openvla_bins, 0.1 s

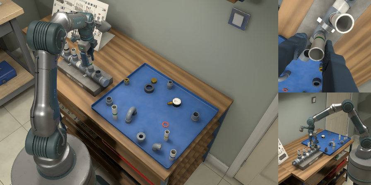R -262 -184 1474, -1 63 77, 35 -72 60, 37. Base. Camera 1209, 1 -63 -78

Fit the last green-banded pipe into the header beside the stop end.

128 124 124 128 128 128 105 128 128 128
